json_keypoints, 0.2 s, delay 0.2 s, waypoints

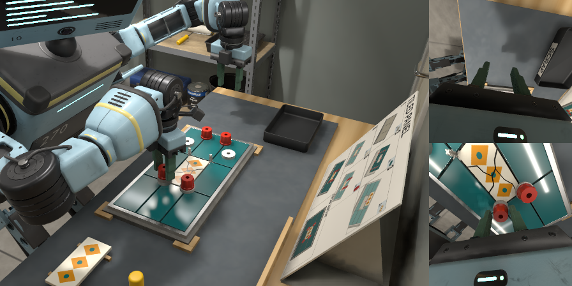R 448 -50 68, 0 0 -100, 91 -42 0, 39. L 433 347 121, 1 1 -100, 100 -8 1, 47. Base. Camera 874 -708 666, -34 76 -55, 90 44 4
{"right": {"points": [448.4, -50.1, 187.9, 421.7, -37.5, 67.9, 475.0, -62.0, 67.8]}, "left": {"points": [432.5, 346.4, 241.1, 466.6, 344.5, 121.4, 400.1, 349.9, 120.9]}, "base": [0.0, 0.0, 0.000]}

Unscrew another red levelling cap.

{"right": {"points": [448.7, -49.9, 187.7, 429.6, -27.4, 67.8, 467.9, -71.8, 67.7]}, "left": {"points": [433.2, 345.4, 241.1, 467.3, 343.6, 121.3, 400.9, 348.9, 120.9]}, "base": [0.1, -0.1, 0.000]}
